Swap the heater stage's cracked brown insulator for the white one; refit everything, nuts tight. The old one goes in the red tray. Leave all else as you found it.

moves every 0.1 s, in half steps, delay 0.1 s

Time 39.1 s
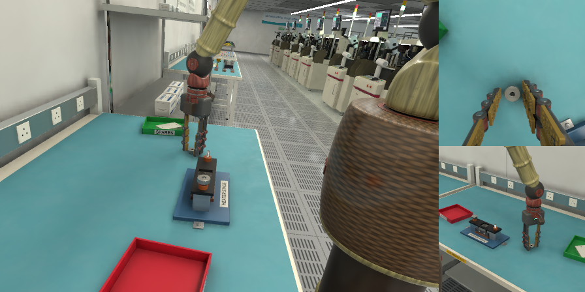C523 R485591473500600500587500450041e537433447

R503434495500526500500
R505416487500540500500
R511408474500554500500
R516412456498562499500
R523424437498566499500
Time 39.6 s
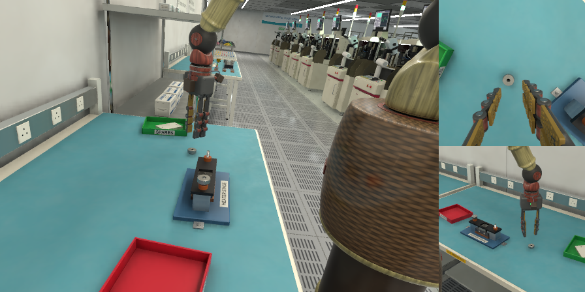C523 R487570467499600500560501420041e546416440

R528446419498564499494
R531468407498560499500
R532486401498556499500
R532496401497552501500
R533506408497550501500
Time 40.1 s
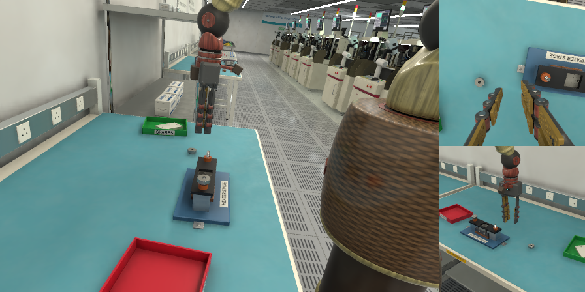C523 R495562442499600501508501400035e552406426

R530512420498546499500
R522516441498538499500
R516518465496526500500
R506512485497514501500
R504504498
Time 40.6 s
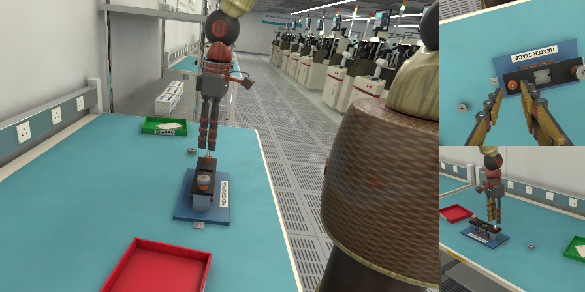C523 R499566428500600501477501403035e552406419

hold
hold
hold
R503508502498502499500
R503522502
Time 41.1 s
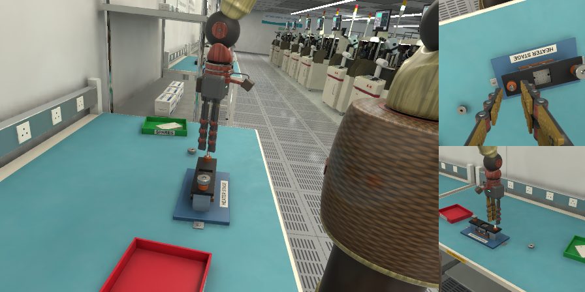C523 R499567428500600500476500403035e551407419

R501534503
R501538503499498502482
R504530500
R504516500
R502504501
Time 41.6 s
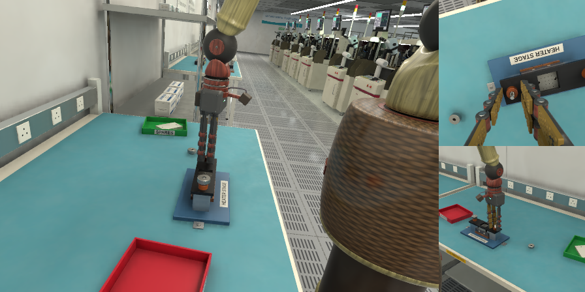C523 R499576428500600500477500403035e546413420

hold
hold
hold
R502496501500500500494
hold
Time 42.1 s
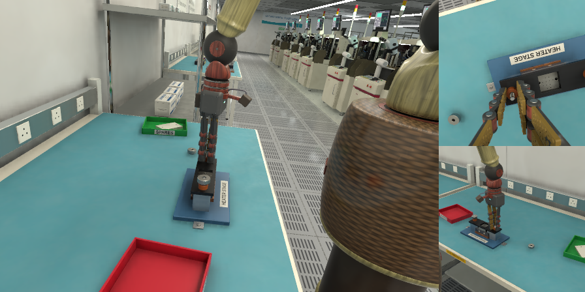C523 R499577428500600500477500403019e546413420

hold
R503486499
R503472499
R502462501
R503458502
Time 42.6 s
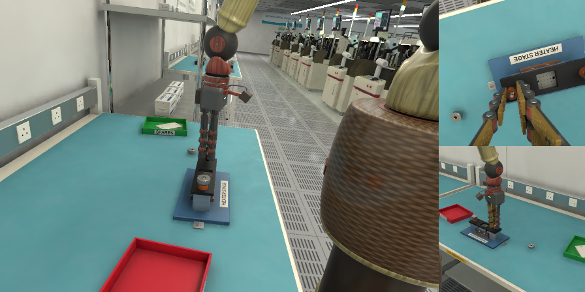C523 R499572428500600500477500403019e549410420

R503458502
R503460502500502500500
R502466513501508498500
R504472530501516498500
R504480558500526500500
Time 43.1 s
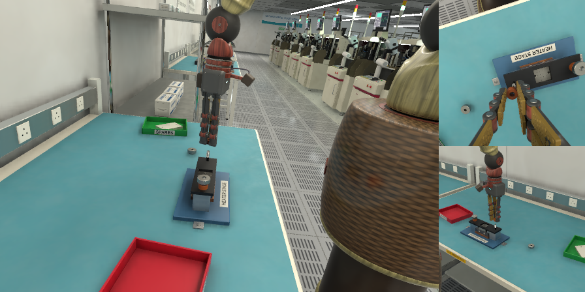C523 R499563431500600500471500404019e554404420

R505488584500536500500
R506494601500542500500
R506496610500544500500
R506500610502546501500
R505510607502548501500
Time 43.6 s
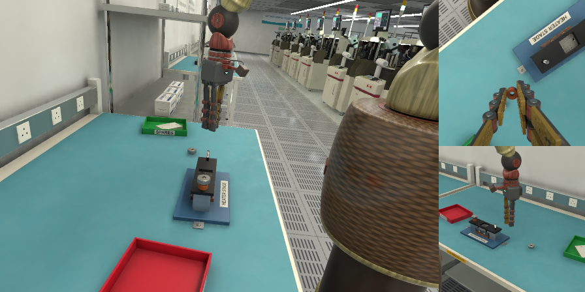C523 R500562458500600499437499423019e555406435

R506530598503552499500
R504550588503556499500
R504576558502554501500
R503592527502550501500
R503590506502542501500
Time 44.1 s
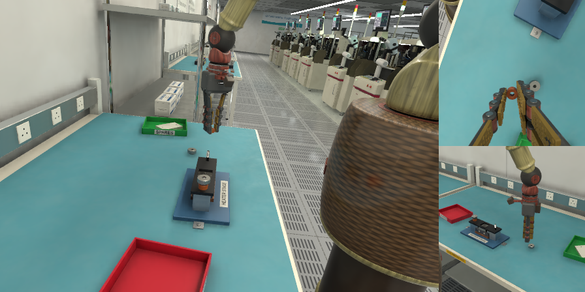C523 R501578477501600499407500462019e549420449

R501574498502532501500
R502550497502518501500
R502528497502508501500
R504516498
R503512499
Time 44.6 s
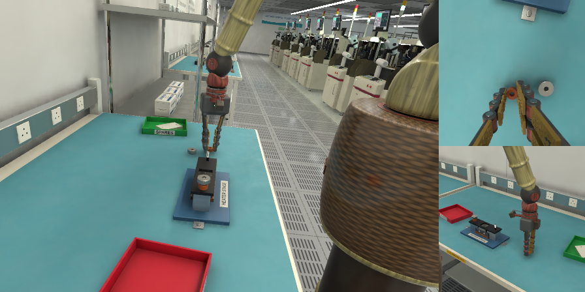C523 R501592477501600500402501478019e544430452

R500506500
R500500500
hold
hold
R503498499499500502514
hold
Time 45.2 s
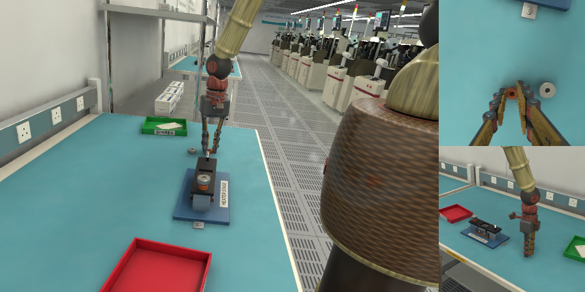C523 R500593477500600500402500478019e543431452

hold
hold
hold
hold
R503496499
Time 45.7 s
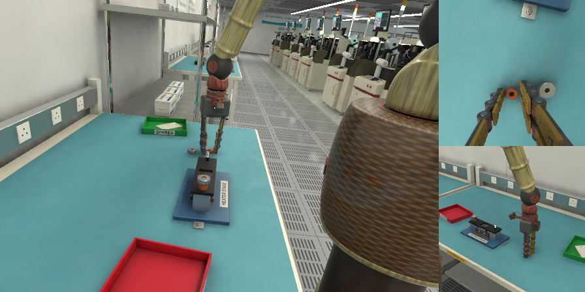C523 R500593477500600500402500478033e543431452

R503484499
R503468499500502500500
R501442494500514500500
R502422485500528500500
R501410466500540500500
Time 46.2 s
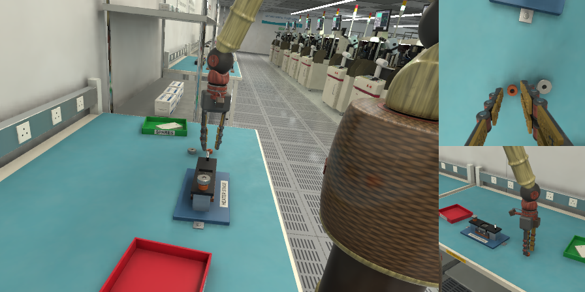C523 R500584476500600500401500485033e547422449

R502410445500548500500
R499424426498552499500
R499442409498552499509
R498460400498548499500
R497470394498546499500
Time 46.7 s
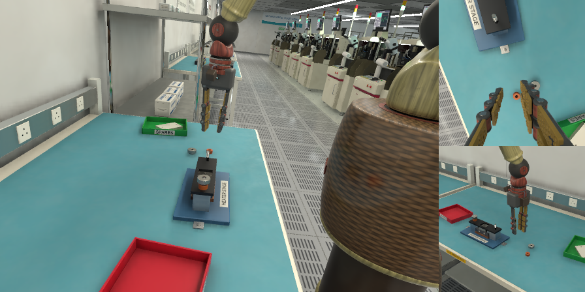C523 R500565458500600501405499531033e554406433

R498482392497544501500
R499488391497540501500
R500494392497538501500
R500498392497538501500
R501500390496538500500
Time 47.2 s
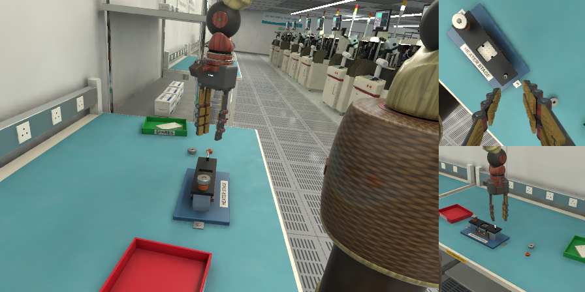C523 R499561428500600501424499565042e555403417

R500498392496538500500
R500498392497538501500
R499500393497536501500
R500508408497534501500
R502516429498530499500
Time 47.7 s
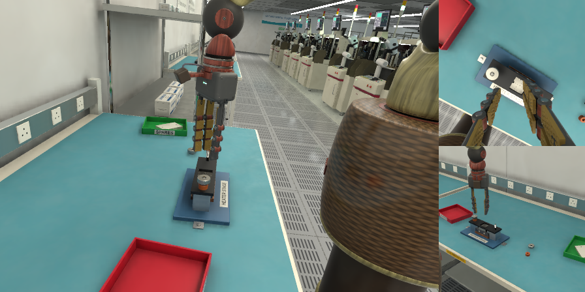C523 R499561399499600501451499587042e554403401

R502524460498522499500
R500524484497514501500
R501514498497508501500
R503502502
hold
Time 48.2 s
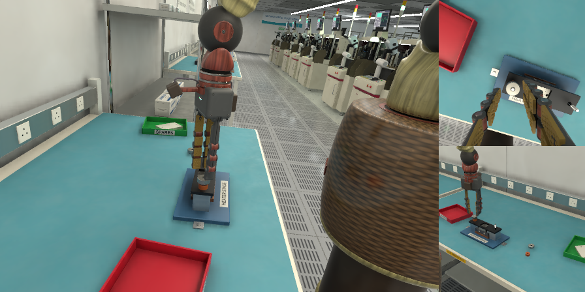C523 R498567391500600500466500594042e551406398

hold
R502506501
R502514504
R502520504
R501522503500498500472
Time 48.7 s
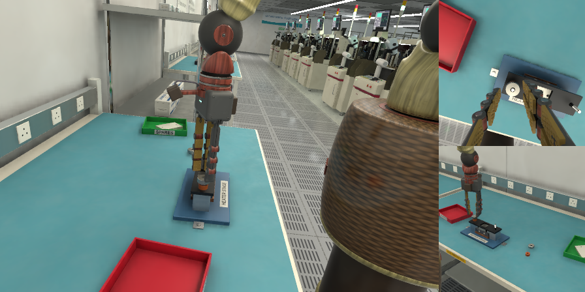C523 R499569392500600500466500594042e549409398

R503518502
R504510500499500502500
R504502500
hold
R502496501
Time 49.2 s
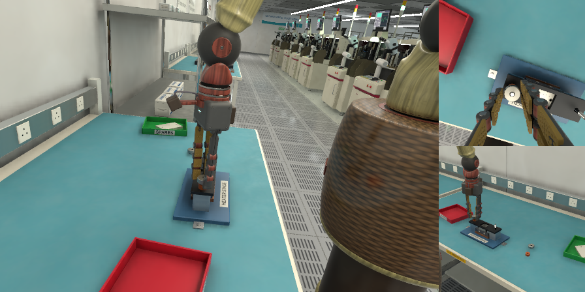C523 R499573392500600500465500594027e547411398

hold
hold
hold
R503496499500454500500
R503496499500408500500
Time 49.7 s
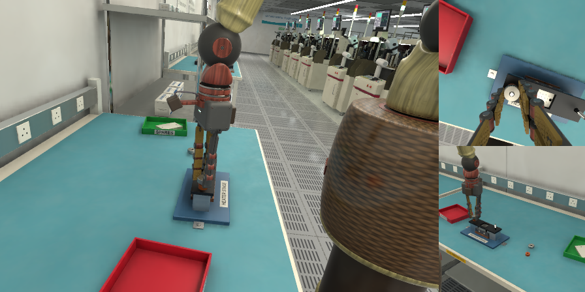C523 R499573392500600500461500592026e547411398

R503496499500390500500
R503496499500390500500
R504496500500390500500
R504496500500388500500
R504496500500388500500
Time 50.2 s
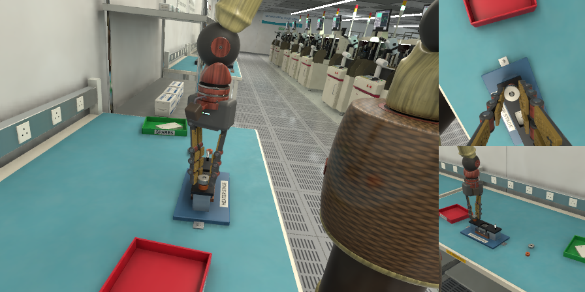C523 R498573392501600499401501516026e547411398

R504496500499388502500
R506496501499388502500
R506496501499390502500
R506496501499390502500
R506496501499388502500
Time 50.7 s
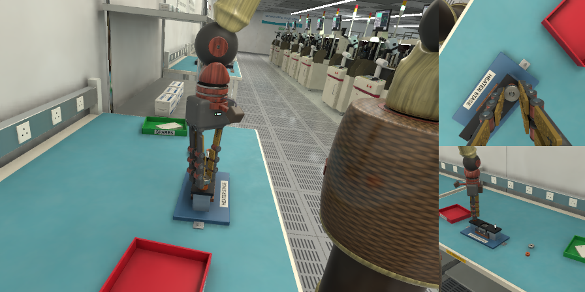C523 R498573392501600499437500423026e547411398

R506496501499388502500
R506496501500388500500
R508496502500388500500
R507496504500390500500
R507496504500390500500
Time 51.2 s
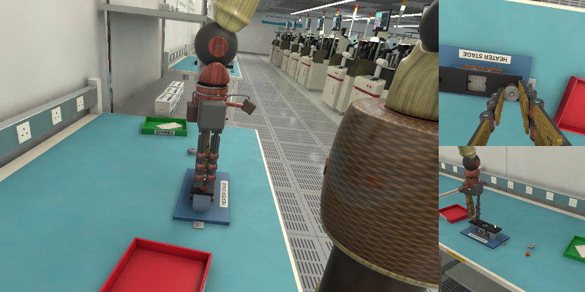C523 R498573392501600500535499406026e548411398

R507496504500388500500
R505496503500388500500
R505496503500388500500
R504496505500390500500
R504496505500390500500
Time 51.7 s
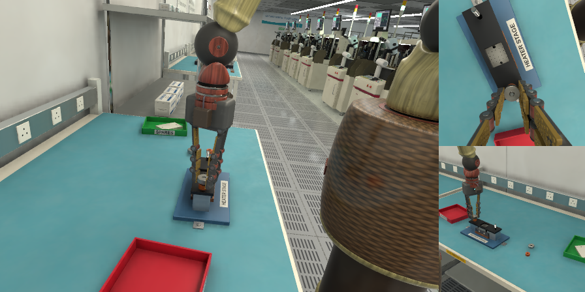C523 R498573391501600500599499483026e548411398

R504496505500388500500
R502496504500388500500
R502496504500390500500
R502496504499390502500
R502496504499388502500
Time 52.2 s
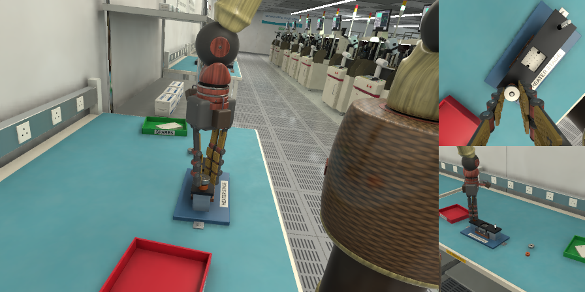C523 R499573392501600501565499576026e548411398

R502496504499396502511
R502496501499442502500
R502496501499498502500
R502496501499552502500
R502496501500590500500
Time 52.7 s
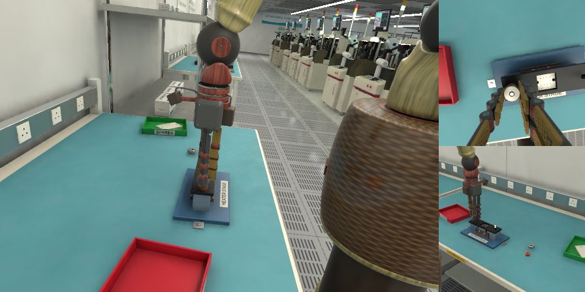C523 R498573392500600500523500597031e548411398

R502496501500604500500
R502496501500608500500
R502496501500608500500
R501498503500608500500
R503498502500608500500
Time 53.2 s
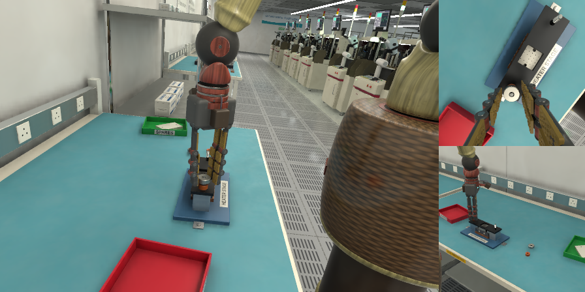C523 R498573392501600501594499534037e547411398

R503496502500608500500
R503496502500608500500
R503496502500608500500
R503496502500608500500
R503496502500608500500
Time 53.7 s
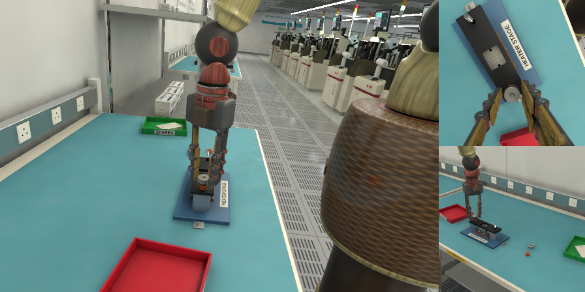C523 R498573392502600500578499437037e547411398

R503496502500608500500
R503496502500608500500
R502496501500608500500
R503498499500608500500
R503498499500608500500
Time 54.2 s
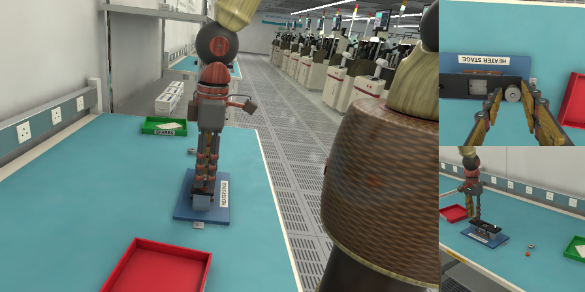C523 R498573392501600500486500401037e547411398

R504496500500608500500
R503496502499608502500
R502496501499608502500
R503496499498608499500
R503496499498608499500
